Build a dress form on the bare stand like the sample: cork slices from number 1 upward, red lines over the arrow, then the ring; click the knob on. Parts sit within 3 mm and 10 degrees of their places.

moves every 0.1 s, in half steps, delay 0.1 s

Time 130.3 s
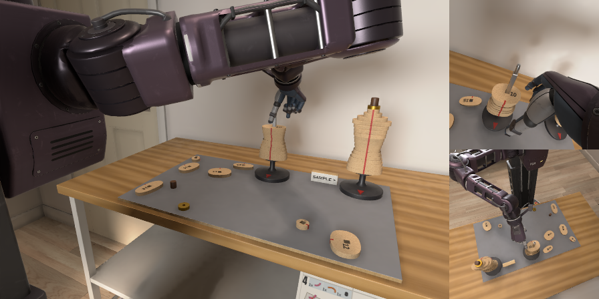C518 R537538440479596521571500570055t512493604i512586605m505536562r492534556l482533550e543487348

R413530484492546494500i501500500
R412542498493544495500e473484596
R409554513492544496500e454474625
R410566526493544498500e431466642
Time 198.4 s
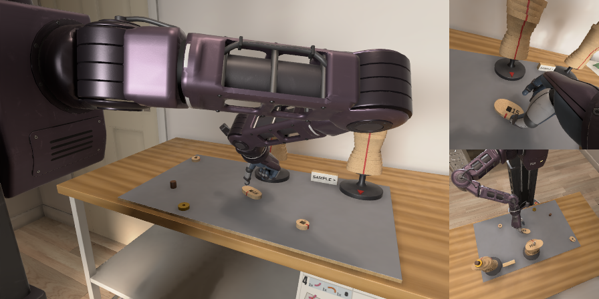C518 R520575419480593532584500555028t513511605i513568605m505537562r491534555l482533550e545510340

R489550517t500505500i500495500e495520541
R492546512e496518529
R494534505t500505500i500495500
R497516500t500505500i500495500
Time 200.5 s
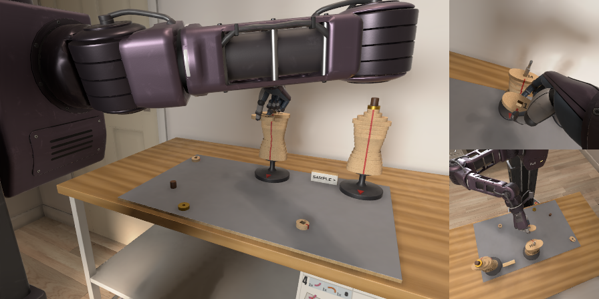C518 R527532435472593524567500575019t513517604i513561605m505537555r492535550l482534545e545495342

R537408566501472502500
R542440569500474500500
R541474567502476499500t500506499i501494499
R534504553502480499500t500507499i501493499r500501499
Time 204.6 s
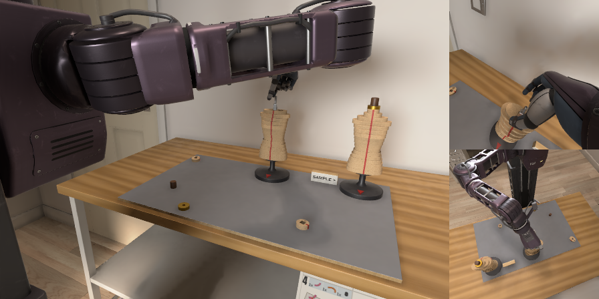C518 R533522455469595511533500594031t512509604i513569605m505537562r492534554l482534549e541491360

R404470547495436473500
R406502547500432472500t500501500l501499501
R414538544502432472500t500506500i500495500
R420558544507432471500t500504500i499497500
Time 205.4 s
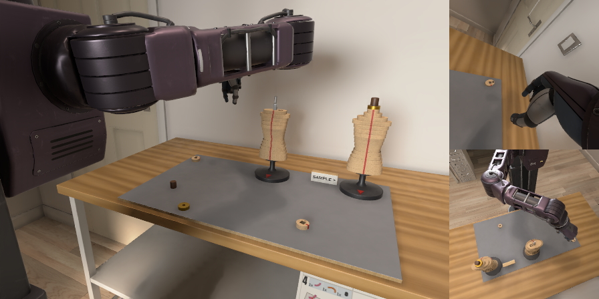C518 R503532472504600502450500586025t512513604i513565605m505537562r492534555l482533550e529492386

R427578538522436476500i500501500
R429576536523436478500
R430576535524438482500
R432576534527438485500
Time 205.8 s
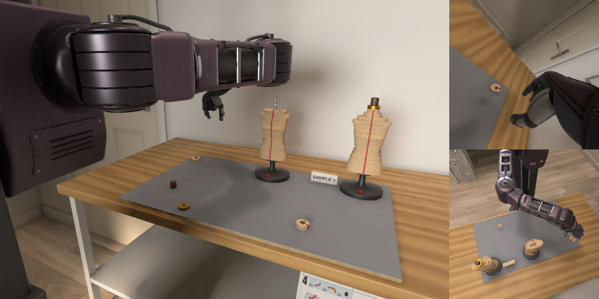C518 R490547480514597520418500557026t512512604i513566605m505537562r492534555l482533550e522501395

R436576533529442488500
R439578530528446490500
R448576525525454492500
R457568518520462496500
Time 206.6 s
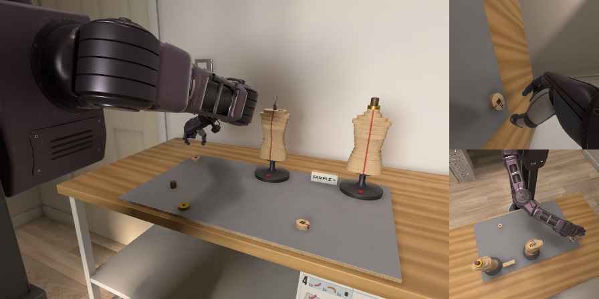C518 R473571490504587550400500508026t512512604i513566605m505537562r492534555l482533550e505523404

hold
hold
R496512498500498500500
R496526498500496500500
R495548497500496500500e480520504
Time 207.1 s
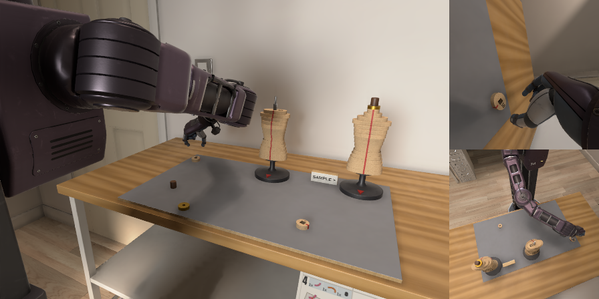C518 R473574490503587550400500506026t512512604i513566605m505537562r492534555l482533550e504525404

R497560497t500505500i500495500e477524504
R497554497500498500500
R497540497t500505500i500495500
Rt500504500i500495500
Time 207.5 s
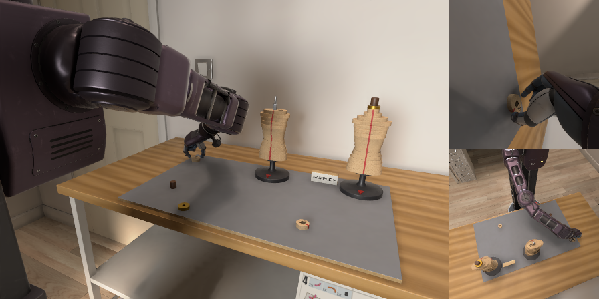C518 R473583489502587550400500505020t513516604i513562605m505537562r492534555l482533550e501528405

R497506497t500504500i500495500
Rt500504500i500495500
Rt500504499i500496499
Rt501509498i501491498m500500498r500500498l500500498
Rt502513497i502487496m500500497
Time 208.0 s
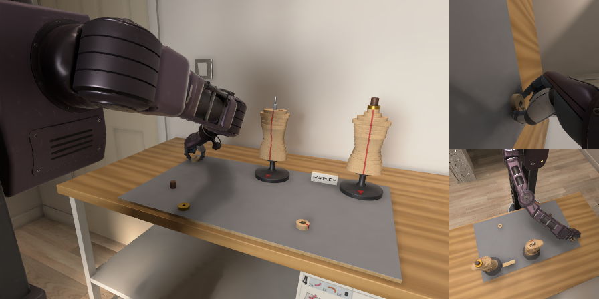C518 R472584489502587550400500505016t512519604i512559605m505537562r492534555l482533550e499529405

R497498500r500500497
R497490500500504500500t501514497i502486497m500500497l501500498
R496480498500510500500r500500498
R496476498499524498500m500500497r500500498l501500498
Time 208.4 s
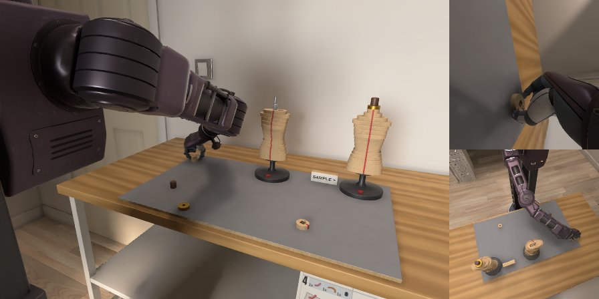C518 R472584489503587550400500507015t513519604i513558605m506537558r492534552l483533547e500529405

R494478500497534500500
R493484504498542501500m500500497r500500498l500500498
R494488505498544501500
R494492505496544501500m500500498r500500498l500500498
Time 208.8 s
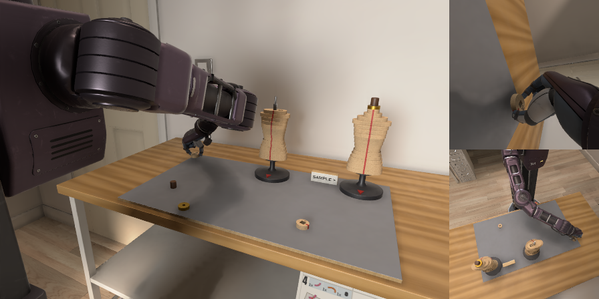C518 R472580490516587546405500532015t513519604i513558606m506537555r492534550l483533545e506525403

R497494505496544501500e503460510
R497494505497542503500
R497496505497544503500m500501499r499501499l500501499
R497498505497546503500
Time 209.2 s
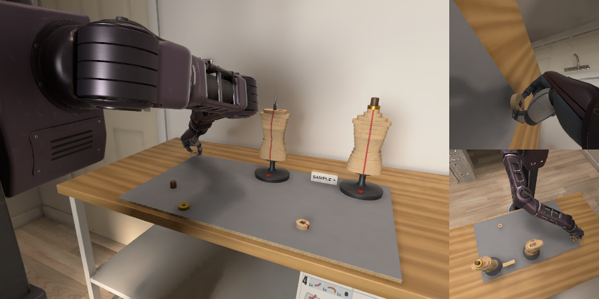C518 R472579491525588539416500554015t513519604i513558606m506537554r492534549l483533544e507519404

R495498504498550501500
R495500504500558500500
R494502502502566499500r500501499l500501500
R493504501503570497500
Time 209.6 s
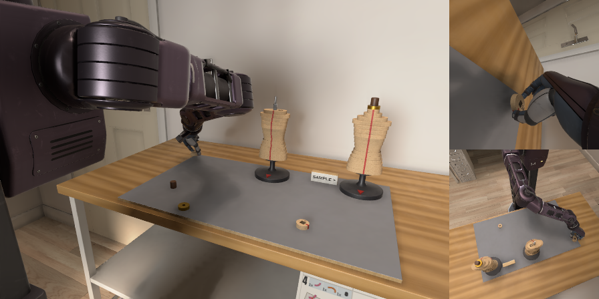C518 R472579491538589525444501583016t512519604i513558606m506538553r491535548l482534543e502519407

R493506498503572495500
R493510495503564495500
R493514495502554493500t501511498i501490497
R495518494500536494500t500504499i500496499
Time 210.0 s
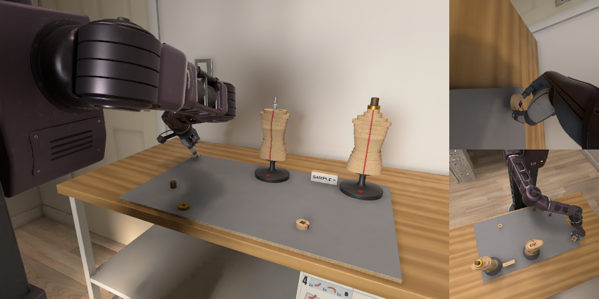C518 R472581490547588510479500598016t512519604i513558606m506538553r491535547l482535543e495523409

R496520495500520494500t500499500i500501500
R499514496500508497500t500497500i500503500
R497506497t500495500i500505500
Rt500491500i500510500m500499504r500500503l500499501
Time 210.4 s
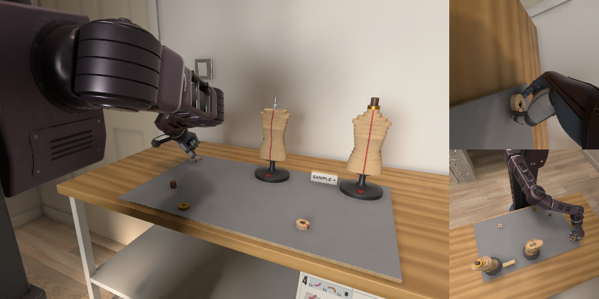C518 R472584490550587504492500600020t512516604i513561605m506538553r491535547l482535543e488526411

Rt500494500i500507500m500498506r500499503l500498505
Rt500497500m500499506r500499506l500499504
Rm500500505
R499496498r500499504l501500501
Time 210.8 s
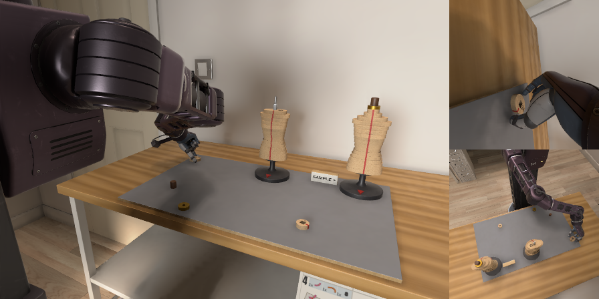C518 R472584490550587504492500600029t512510605i512568606m506536560r492534553l482533547e488526411

R500484500500500503500m500500502r500500502l500500501e505484503
R500468500499500508500i500499500l500500501
R510454502498500525500m500500501r500500501l500500501
R517450504495500546500t500501500l501500502
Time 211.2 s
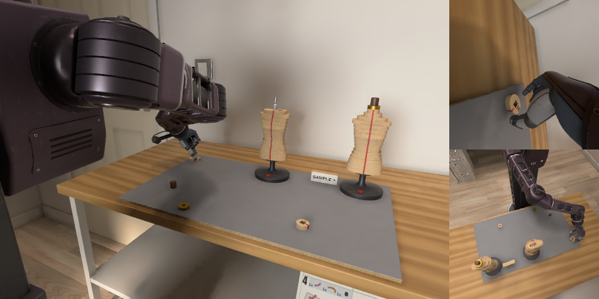C518 R472580490544590504492500600029t512510605i512568606m506536562r492534555l482533548e492522411

R526452507495500562500t501506500i501495500r500500499l501500501
R528462505494500570500t500501500i500499500r500500501l500500501
R527474501494500573500t500506499i500494499r500500499
R526482499495500572500t500499500i500501500r500500501
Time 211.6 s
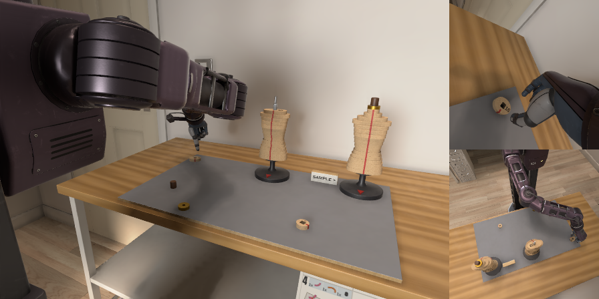C518 R476573491502600499491501600024t513514604i513564605m506536562r492534555l482533550e503521406

R521490498497500565500
R516502497497500555500
R503512497497500537500
R496518498498500520500
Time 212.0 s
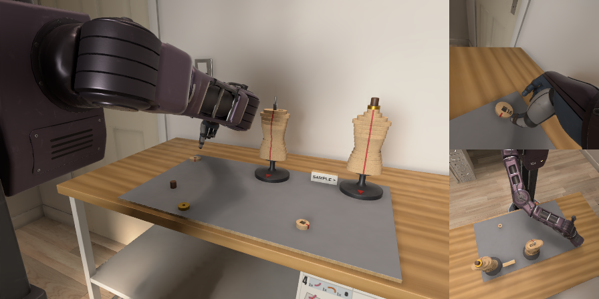C518 R478572490468595497491500600025t513513605i513565606m506536562r492534556l482533550e506525403

R492514499
hold
hold
R497500497
hold
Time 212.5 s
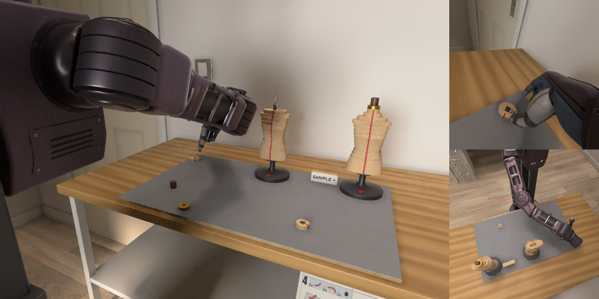C518 R477574490463593497491500600025t513513605i513566606m506536562r492534556l482533550e505528403

hold
R490506498500502500500
R482516497
R476536497500502500500
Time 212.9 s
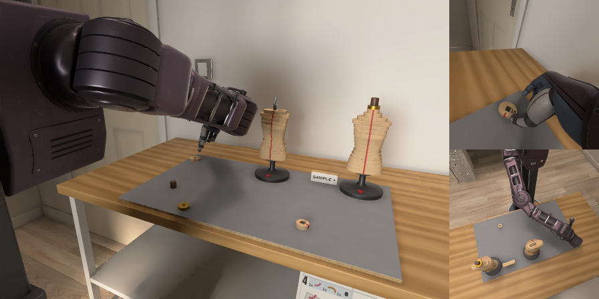C518 R476575490463593497492500600025t513513605i513566606m506536562r492534556l482533550e504529402

R476548497500502500500t500505500i500495500
R483546496
R492532496500502500500t500505500i500495500
Rt500505500i500494500
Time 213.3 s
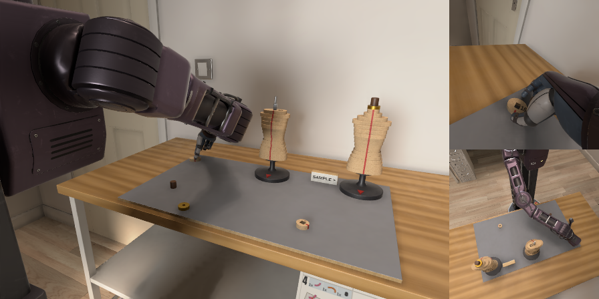C518 R473582490463593497493500600020t513516605i513562606m506536562r492534556l482533550e502532402

R499506498t500504500i500494500
Rt500501500i500498500
Rt500505498i500494498m500500499r500500499
Rt501511497i501489497m500500498r500500497l501500498
R499490498t501514497i502486496m500500497
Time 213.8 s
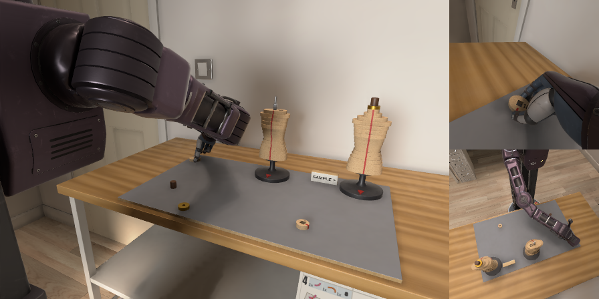C518 R473584490462593497493500600016t513519604i513558605m506536562r492534555l482533550e501533402

R503474497m500500497e519484497
R516446491500504500500t501514497m500500497r500500498l501500498
R534420482500506500500m500500497r500500498
R552400472500510500500r500500498l500500498
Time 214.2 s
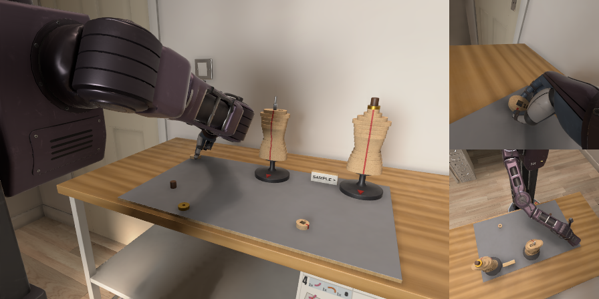C518 R474580489463593498494500600015t513519604i513558605m506536558r492534553l482533548e504531402

R565392466500512500500m500500497r500500498l500500498
R574392461498514501500
R577392458498514501500m500500498r500500498l500500498e568446453
R578394456500516500500e564444452
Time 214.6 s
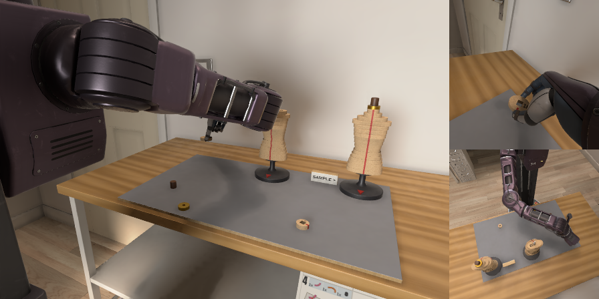C518 R488558483462593501503500600015t513520604i513558605m506536555r492533550l482533545e522520392

R579394454500516500500m500501499r500501498l500501499e557444450
R581396453500518500500
R582398452500518500500
R582402449499520498500
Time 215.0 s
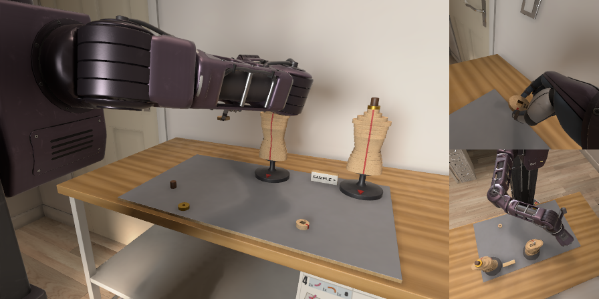C518 R502541475463593505513500599015t513520604i513558605m506537554r492534548l482534544e530512385

R584406448499520498500
R587414442499522498500m500501499r500501499l500501499
R593426440499524498500
R592450438498524501500
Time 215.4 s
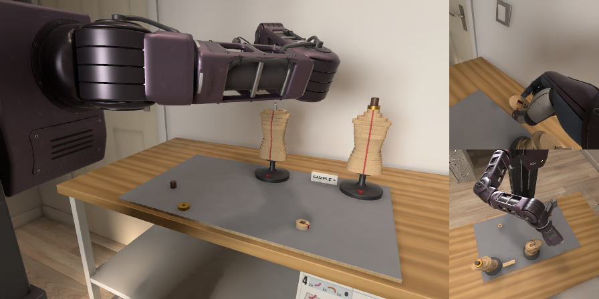C518 R518523465464593510527500596015t513520604i513558605m506538553r492535548l482534543e537504375

R584474445498522501500e524486441
R564500454498518501500
R541510471500512500500
R521512485500506500500
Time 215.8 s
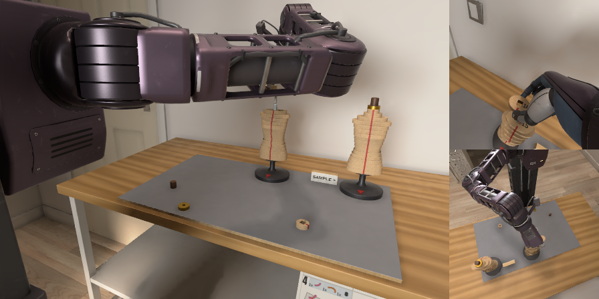C518 R536517454466593515542500591016t513520604i513558605m506538553r492535547l482535543e542501362

R508504494
hold
hold
hold
R497506500500502500500
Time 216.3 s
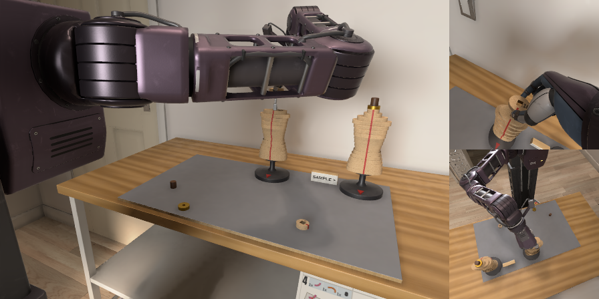C518 R538519453466593516543500590016t513520604i513558605m506538553r492535547l482535543e542502361

R497514500
R497524500
R497528500
R496530498
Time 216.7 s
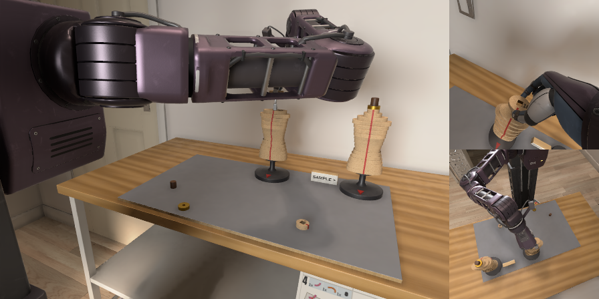C518 R538521453466593516544501590016t513520604i513558605m506538553r492535547l482535543e542503361

R496530498
R497530500
R499528498t501510498i501490498r500501500
R499526498t500503499i500497499
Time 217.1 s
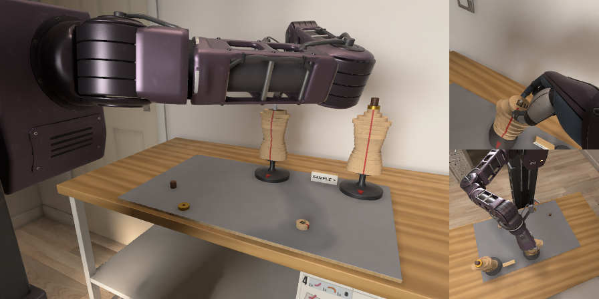C518 R538527453466593516544501590016t513520604i513558605m506538553r492535547l482535543e542505360

R497522500t500499500i500501500r500499500
R497514500t500497500i500503500r500499500
R497504500502500499500t500495500i500505500
Rt500492500i500509500m500499504r500500503l500499503
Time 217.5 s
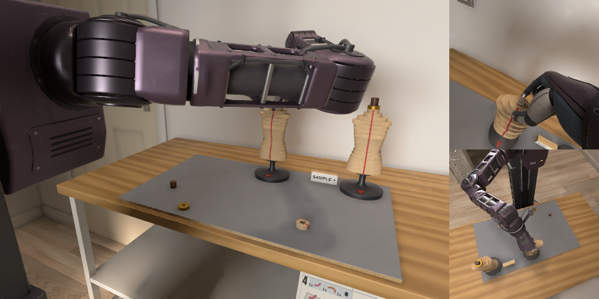C518 R538532453466593516544501590019t513518604i513560605m506538553r492535547l482535543e542507359

R496498498t500494500i500506500m500500505r500499503
Rt500497500m500500505r500499506l500498505
R499498498m500500505l500500503
R508486494l500500502
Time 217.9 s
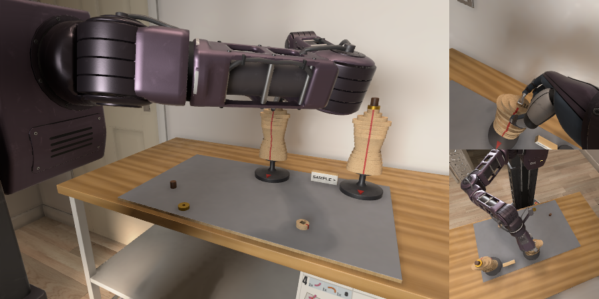C518 R538532453466593517544500590029t513511604i513567605m506538558r492534552l482533547e542507359

R520476486500496500500m500499503r499500502l501500502
R544480468500488500500m500499502l501499502
R564496449500478500500r500500501l500500501
R569520426500468500500l500500501
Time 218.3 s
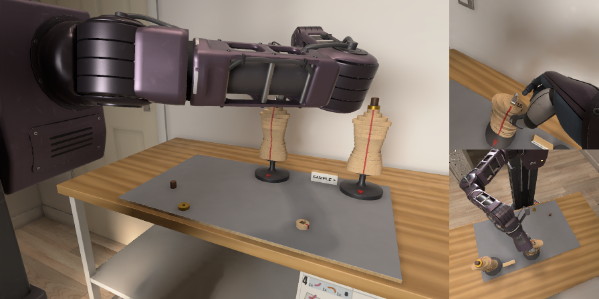C518 R544529449465593515539500592028t513511604i513567605m506537562r491534555l482533549e543506356

R556538411499460498500t500501500
R531554401499454498500t500505500i500495500
R515560393499452498500t500503500i500497500
R501566392500452500500t500505500i500495500
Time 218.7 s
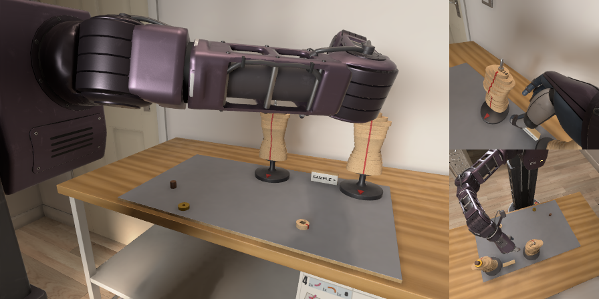C518 R553535435463593507518500598027t513512604i513566605m506537562r492534555l482533550e544509347

R495568392500452500500t500501500i499500500
R494574393500452500500i500501500
R492576394500452500500t500499500
R492578397498454501500
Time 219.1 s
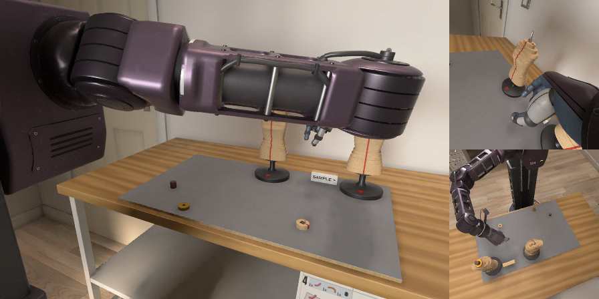C518 R554548414464593495487500599022t513515604i512564605m506537562r492534555l482533550e544511334

R490578398498456501500
R488576408498460501500
R485568426497468500500
R484552450499480498500
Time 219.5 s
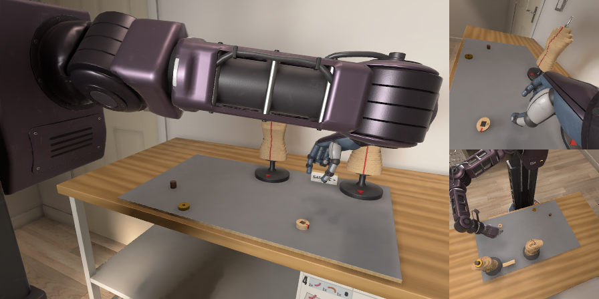C518 R552563394466593485459499591023t513515604i513565605m506537562r492534555l482533550e543511326

R487536472499490498500
R490518488500496500500
hold
hold
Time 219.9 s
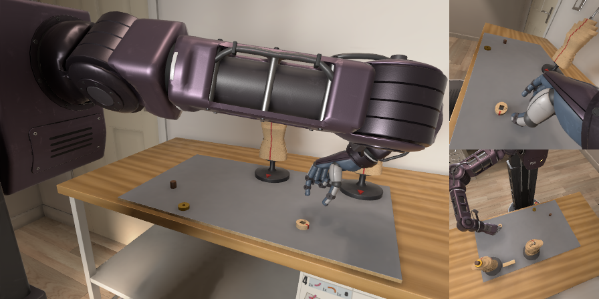C518 R550571387468593482451500587023t513515604i513565605m506537562r492534555l482533550e543512324

hold
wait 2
R500500503
hold
hold
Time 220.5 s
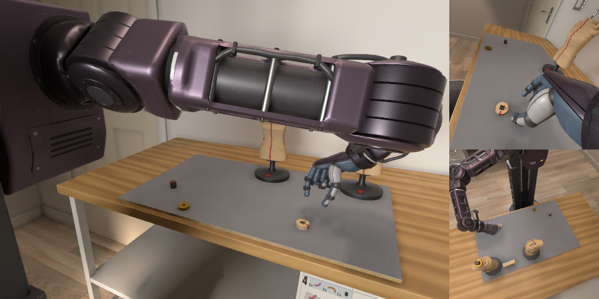C518 R550571387467593482450500587023t513515604i513565605m506537562r492534555l482533550e543512324

hold
R486508493
R474522488
R463544481
R463560481t500505500i500495500
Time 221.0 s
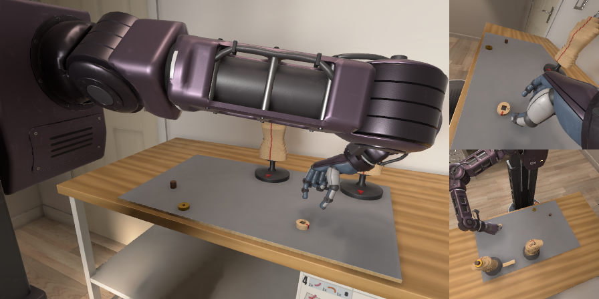C518 R547574386467593482450500587023t513515604i513565605m506537562r492534555l482533550e542511322

R474556485
R486542493t500505500i500495500
R496520498t500504500i500495500
R498508501t500504500i500495500
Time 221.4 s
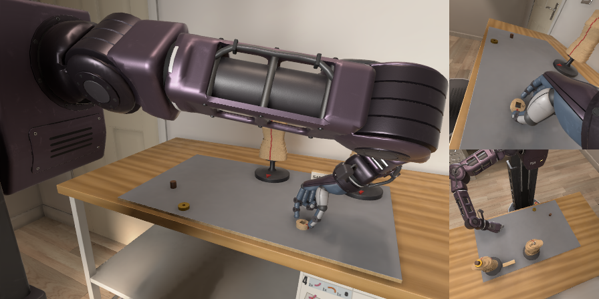C518 R543584383467593482450500587016t513519604i513559605m506537562r492534555l482533550e542514322

Rt500504500i500499500
Rt500503499i500496499
Rt500507498i501491498m500500498r500500498l500500498
Rt501511497i502487496m500500497
Rr500500497l501500498
